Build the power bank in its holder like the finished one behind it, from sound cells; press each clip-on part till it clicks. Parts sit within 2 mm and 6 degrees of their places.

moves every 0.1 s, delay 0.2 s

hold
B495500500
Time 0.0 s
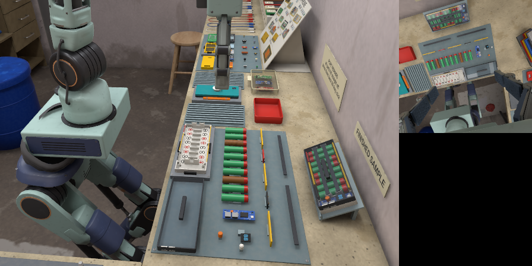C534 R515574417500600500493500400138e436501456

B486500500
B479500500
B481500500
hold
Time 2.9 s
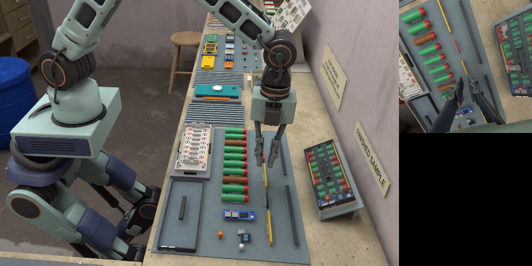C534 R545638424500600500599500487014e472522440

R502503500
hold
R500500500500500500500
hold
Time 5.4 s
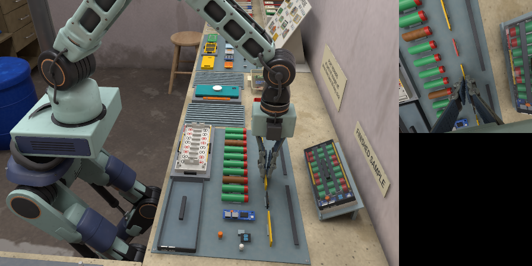C534 R545646425500600501600500490002e474525439

R500492500
R499485501
R498478501
R494477503
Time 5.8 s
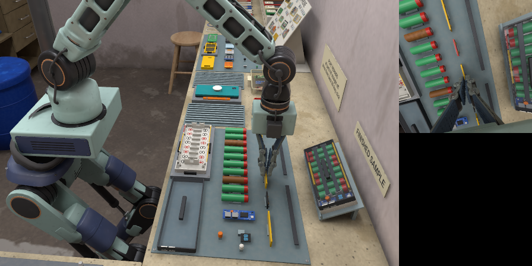C534 R544641425500600501600500490002e473523439

R489478507
R481485513
R472492519
R464498523
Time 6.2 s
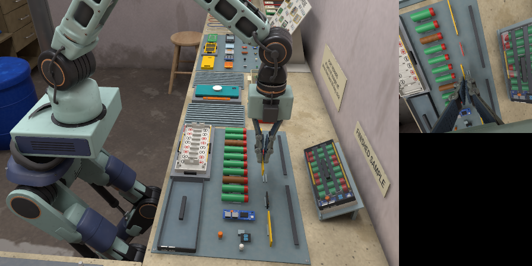C534 R538633429501600501600499491002e466517442

R457499527
R454500529
R453500530
R452500531
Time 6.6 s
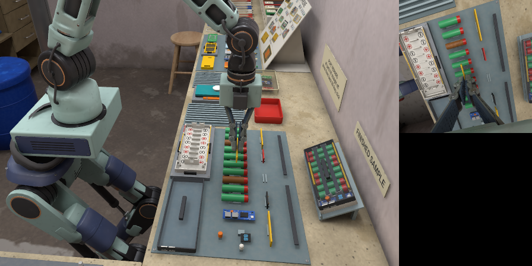C534 R519633441501600500600499490002e452508449

R453500530
R457503527
R462506524
R471509519
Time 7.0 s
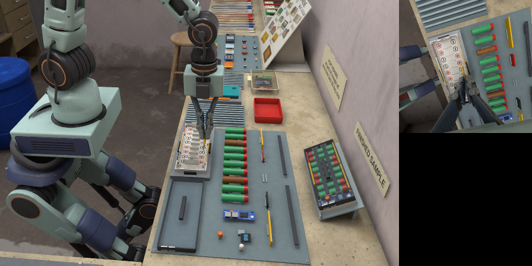C534 R500633452501600500600499490002e437502457

R479510513
R489508508
R495505504
R498503501
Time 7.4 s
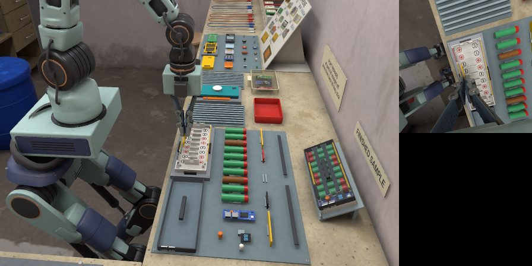C534 R490637458500600501600500491002e432501460

R500501500
hold
hold
R499502499
R497504499
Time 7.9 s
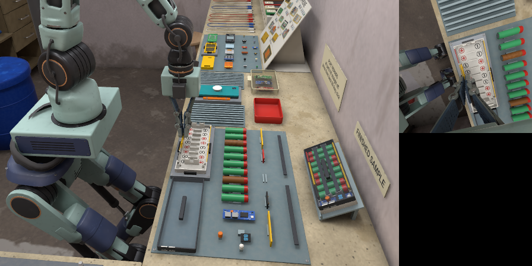C534 R490638458500600501600500491002e433501459

R498505499
R499506499
R499505500
hold
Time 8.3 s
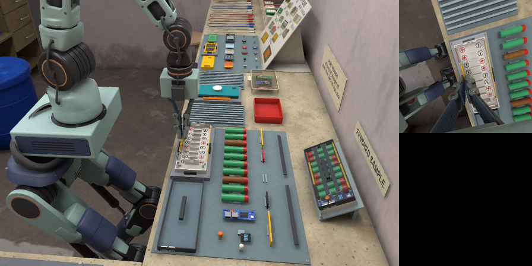C534 R490640458500600501600500491002e434502459

R500501500
hold
R500500500
hold
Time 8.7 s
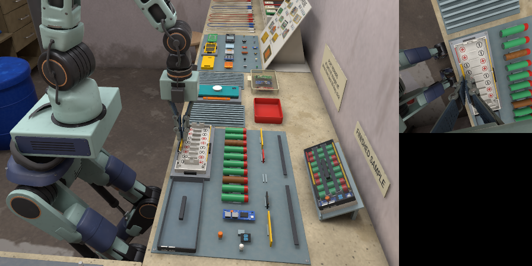C534 R489641458500600501600500491002e435502459

R500500500
R500502500
R500503500
R500504500
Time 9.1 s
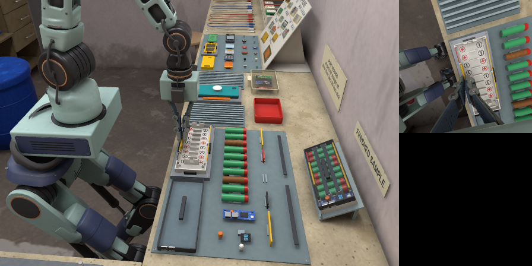C534 R489641458500600501600500491002e435502459

R500503500
R500502500
hold
hold
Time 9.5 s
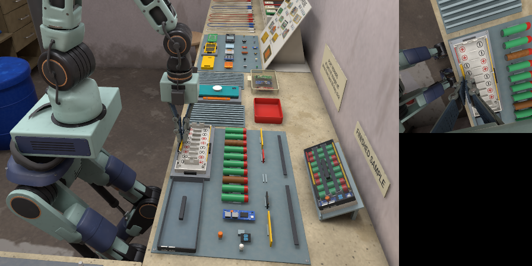C534 R489642458500600501600500490002e436502458

R500501500500500501510
R500501500500500500508
hold
hold
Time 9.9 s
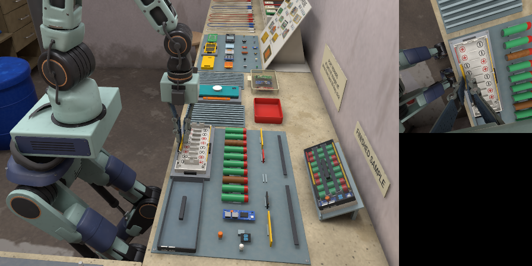C534 R489643458500600501600500491016e437502458

R500498500
R500494500
R501491499
R502489498
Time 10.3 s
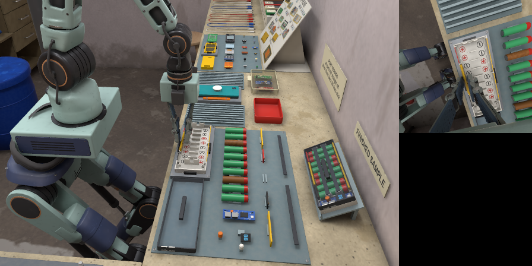C534 R489641458500600501600500491014e435502459

R506490494
R510494489
R517498482
R524500474
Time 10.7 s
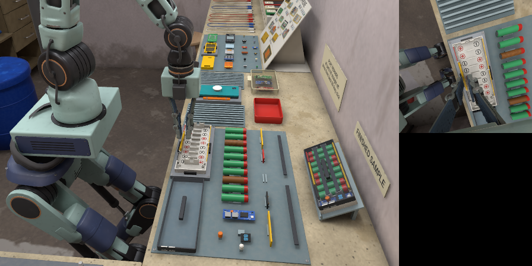C534 R493637454500600501600500491014e434502459

R531501467
R535501463
R537500461
R538500461500499500500
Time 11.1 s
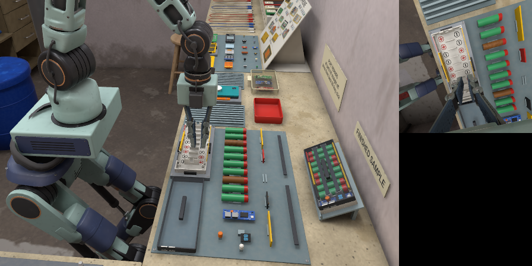C534 R507637440500600501600500491014e444505452

R538500460
R539500459
R538500460
R537501462
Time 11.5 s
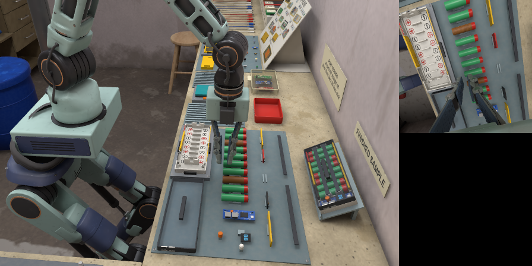C534 R523637424499600502600501491014e457512442

R533503465
R529506469
R523508476
R516509483
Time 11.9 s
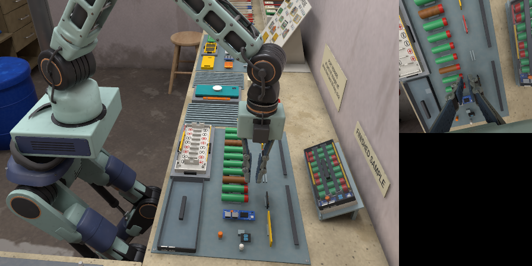C534 R538639409499600502600501491014e468522433

R510508490
R505505496
R502502499
R500501501
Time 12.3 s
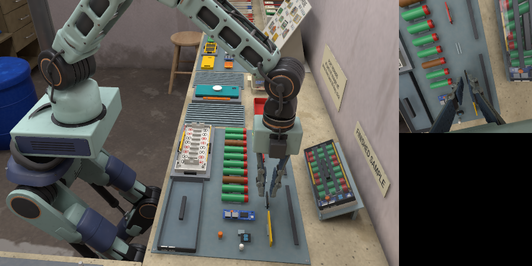C534 R543642404499600502600501491014e473527430

hold
hold
R500500500
hold
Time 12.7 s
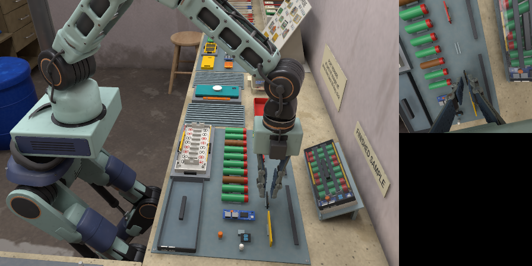C534 R543642404500600501600500491014e473527430

hold
R500503500
R501507500
R501509500
R500507500
R500504500
R500502500
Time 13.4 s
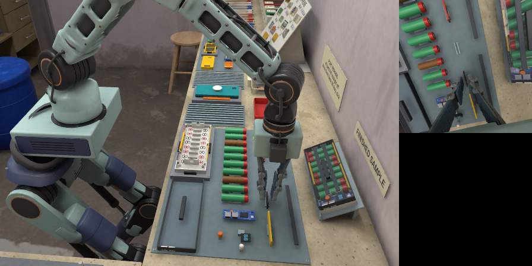C534 R543646404500600501600500491014e474528429

hold
hold
hold
R500500500500500500486
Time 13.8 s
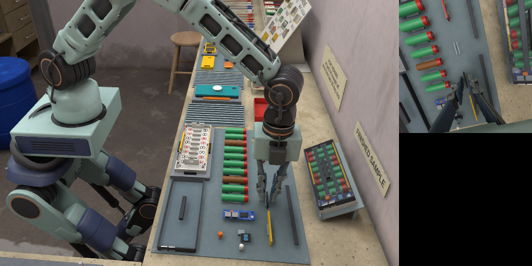C534 R543646404500600501600500491014e474528429

hold
hold
hold
hold
hold
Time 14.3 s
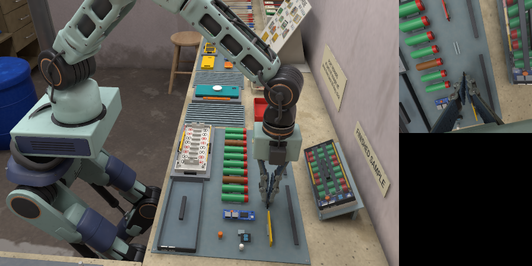C534 R543646404500600501600500491002e474528429

R500497500
R500492500
R500487500
R500482500
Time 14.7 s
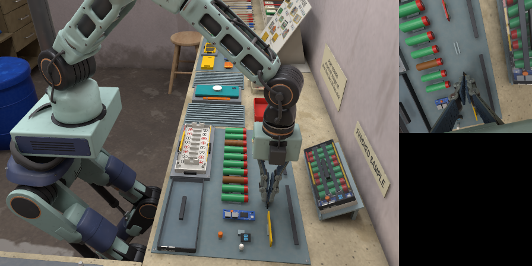C534 R543645404500600501600500491002e473528430

R496481502
R492482505
R486487510
R479494516
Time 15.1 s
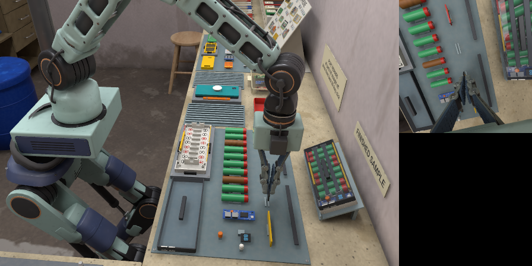C534 R541637405500600501600500491002e470524432

R471499521
R465500525
R460499528
R458499530
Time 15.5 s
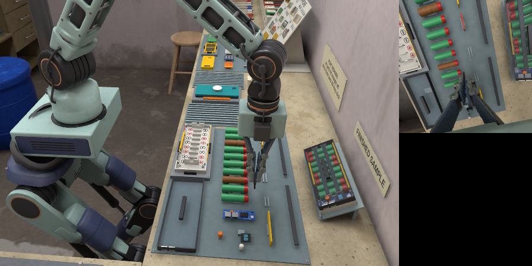C534 R531635412500600501600500491002e460515437

R457500531
R456500532
R458500531
R459500529
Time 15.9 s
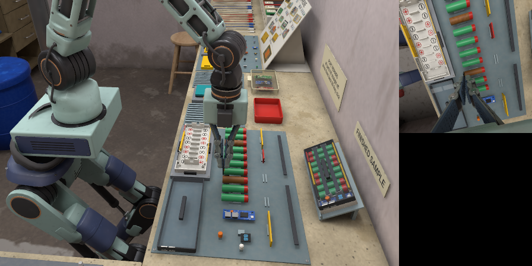C534 R512635425501600501600499491002e447507446

R463502526
R470504522
R477506517
R484506511
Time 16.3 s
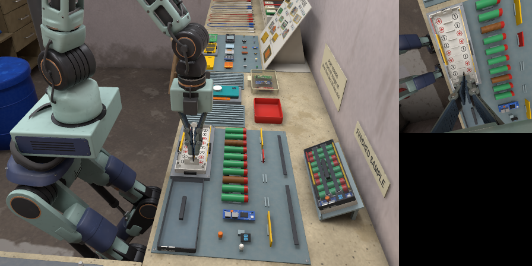C534 R495636437500600501600500491002e435502454

R491505507
R496503503
hold
R500501500
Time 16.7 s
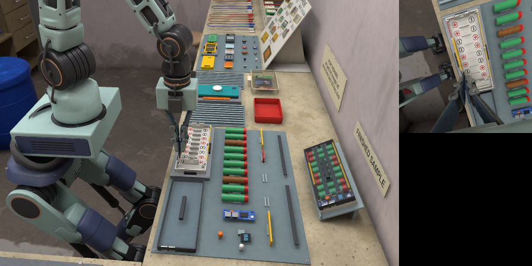C534 R489638441500600501600500491002e433502456

hold
R500500500
hold
hold
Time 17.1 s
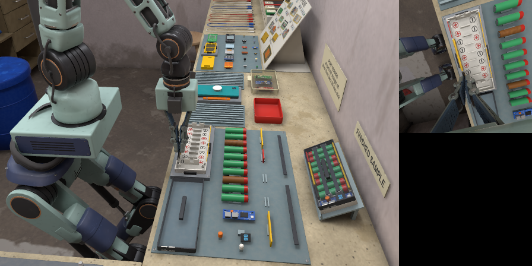C534 R488638441500600501600500491002e433502455

R499502500500500501500
R499505500
R499506500500500501500
R499505500
R500504500
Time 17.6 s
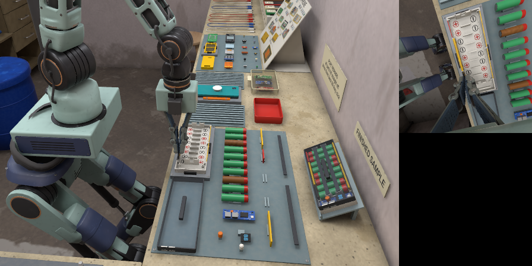C534 R488640441498600501600502491002e435502454

R500503500
hold
hold
hold
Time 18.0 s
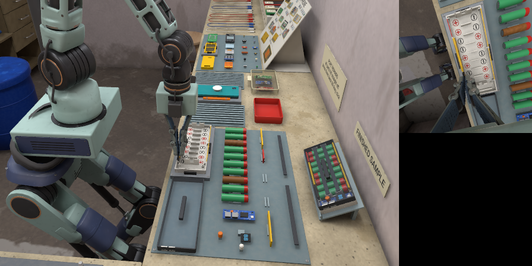C534 R488641441498600501600502491002e436502454

R500502500
R500503500
R500504500
R500503500
R500502500
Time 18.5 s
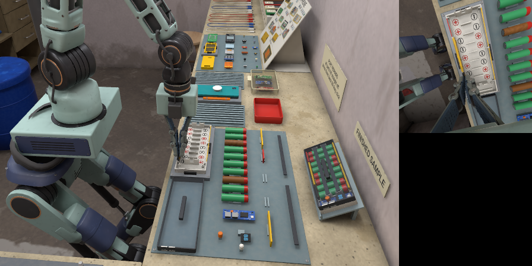C534 R488642441498600501600502491002e437503453

hold
hold
R500502500500500500510
R500502500500500500508
hold
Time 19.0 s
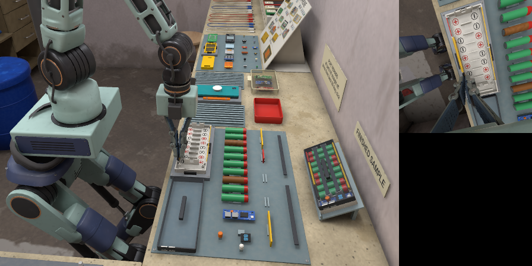C534 R488642441498600501600502491002e437503453

hold
R500498500
R500494500
R501491500
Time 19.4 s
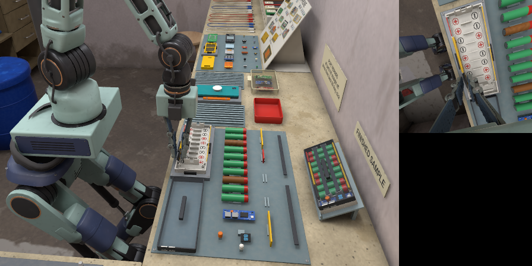C534 R488642442498600501600502491014e437503453

R502489500
R505489500
R511493501
R520497501
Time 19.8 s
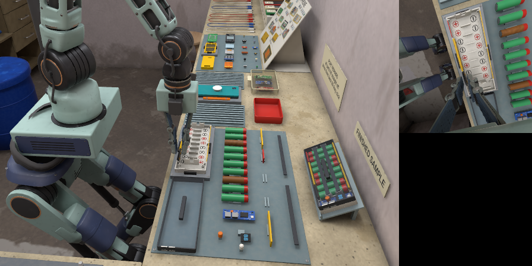C534 R490638442499600501600502491014e434502455

R530499502
R539500503
R547501503
R552500503500500499500
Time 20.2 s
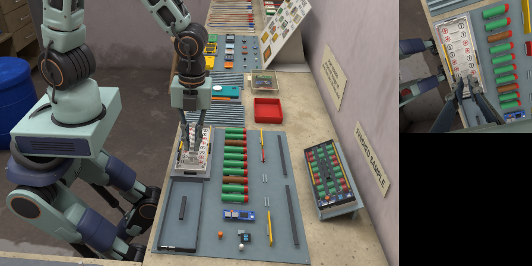C534 R504637443498600501600502491014e442504452

R553500503
R552500504
R552501503
R547503503
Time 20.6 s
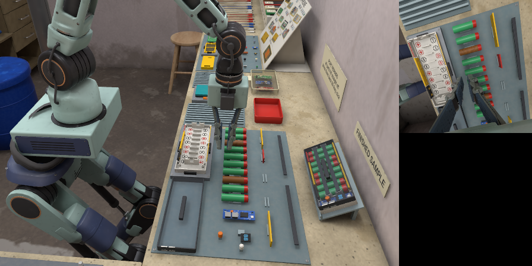C534 R525637444498600501600502491014e458511448

R540506503500500498500
R532509502
R522509501
R514508501
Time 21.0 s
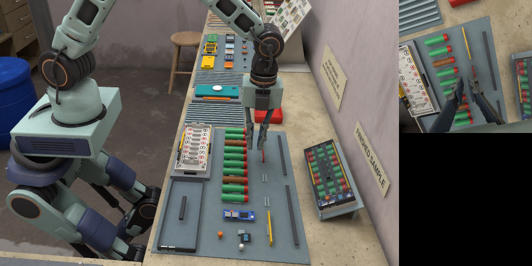C534 R544640446499600501600501492014e471520447

R506505500
R502502500
hold
R500500500
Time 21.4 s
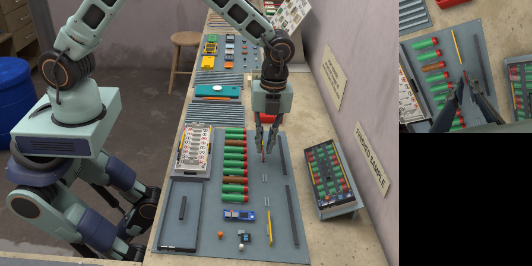C534 R546642446499600501600501492014e474522446

hold
hold
R500504500
R499507500
R499508500
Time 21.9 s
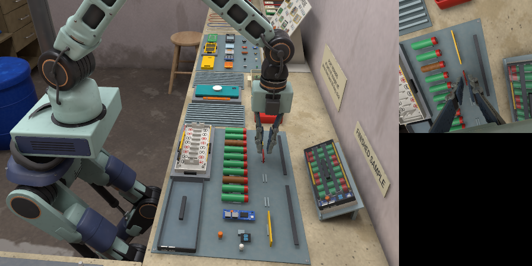C534 R546643446500600501600500492014e475523446

R500507500
R500505500
hold
hold
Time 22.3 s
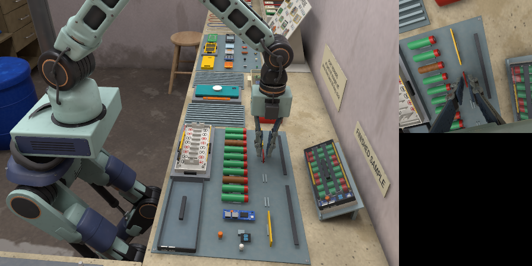C534 R546646446500600501600500491014e476524446

hold
hold
R500500500500500500486
hold
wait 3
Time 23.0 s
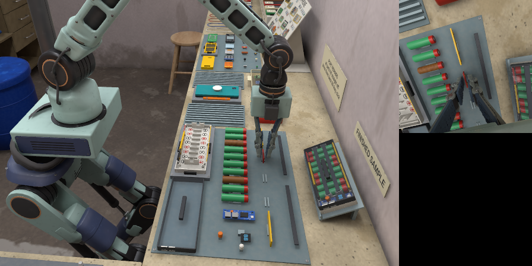C534 R546646446500600501600500491003e476524446

hold
R500498500
R500493500
R499486501
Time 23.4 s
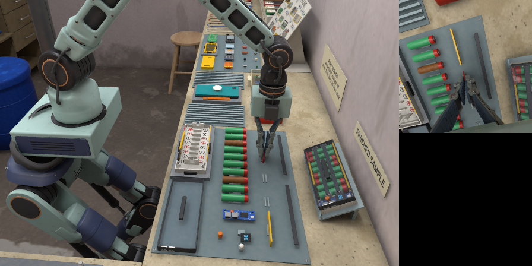C534 R546646446500600501600500492002e476523446

R499480501
R496479503
R490482505
R481488510
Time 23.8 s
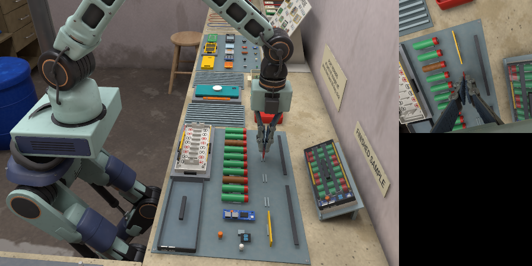C534 R546639446500600501600500491002e472520447

R472494515
R464499519
R457500523
R453500525
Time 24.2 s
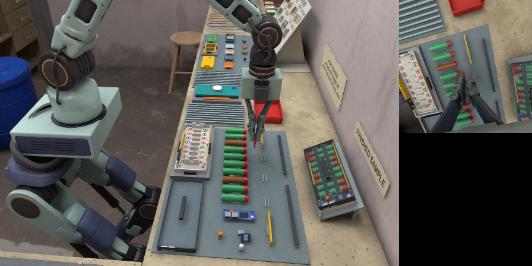C534 R536635452500600501600500492002e462513451

R451500527
R451500527
R453500525
R456501524
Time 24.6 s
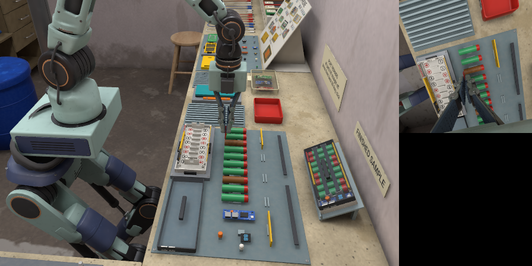C534 R515635462501600501600499491002e447505457

R462503521
R471505516
R479506511
R487505507500501501500
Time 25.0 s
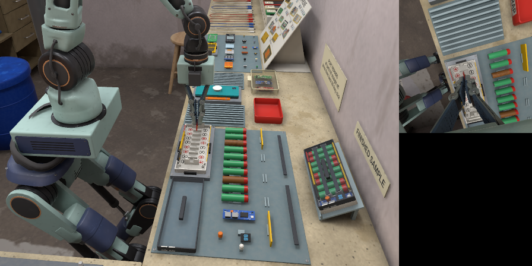C534 R495636473500600501600500492002e436502461

R494504503
R499502501
R500501500
hold
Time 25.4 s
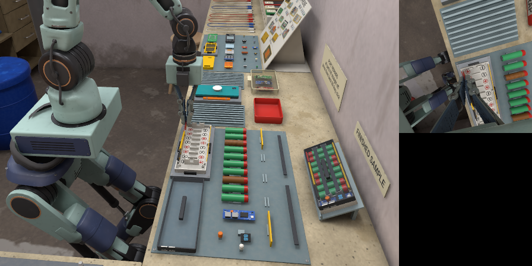C534 R491638474499600501600501491002e435502462

hold
R499502500
R498505500
R498506500
R498505500
